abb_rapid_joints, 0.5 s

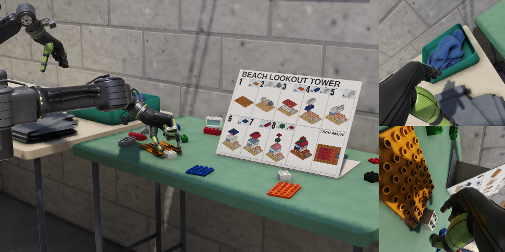R joints 89 0 -107 58 46 -97 54, 614 -107 36, -10 -70 -71, 99 -15 1, 30, tips 14 15 124, 15 78 125, 6 43 74, -10 40 66, -22 39 59. L joints 99 75 -65 108 72 -99 49, 451 414 249, 0 0 -100, -92 -39 0, 96, tips 15 12 123, 21 -106 124, 4 -106 125, -13 -107 122, -28 -104 102. Torso joints 287. Base. Camera -356 -1574 564, 56 79 -25, 81 -58 -1
T_ROB_R: MoveAbsJ [89.3,-0.4,-106.6,58.1,46.4,-96.7,54.3], vmax, fine, tool0;
T_ROB_R: g_MoveTo 30.3;
T_ROB_R: Set_thumb [14.4,15.4,124.2];
T_ROB_R: Set_index [14.7,78.2,125.2];
T_ROB_R: Set_middle [6.2,43.2,74.2];
T_ROB_R: Set_ring [-9.8,39.8,66.1];
T_ROB_R: Set_little [-21.7,39.3,59.2];
T_ROB_L: MoveAbsJ [99.2,74.8,-64.9,107.9,71.9,-99.2,49.0], vmax, fine, tool0;
T_ROB_L: g_MoveTo 96.0;
T_ROB_L: Set_thumb [15.0,12.0,123.1];
T_ROB_L: Set_index [21.1,-105.7,124.2];
T_ROB_L: Set_middle [4.0,-106.2,125.3];
T_ROB_L: Set_ring [-12.5,-106.9,121.5];
T_ROB_L: Set_little [-28.1,-104.4,102.2];
Set_torso [287.2];
Set_base [0.0,0.0,0.0];

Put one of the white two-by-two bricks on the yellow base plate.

T_ROB_R: MoveAbsJ [91.2,0.2,-105.4,59.5,47.1,-98.3,53.0], vmax, fine, tool0;
T_ROB_R: Set_thumb [14.5,14.6,124.2];
T_ROB_R: Set_index [14.7,79.0,125.2];
T_ROB_R: Set_middle [6.2,43.2,74.3];
T_ROB_R: Set_ring [-9.8,39.8,66.3];
T_ROB_R: Set_little [-21.7,39.4,58.9];
Set_base [-0.1,0.1,0.0];
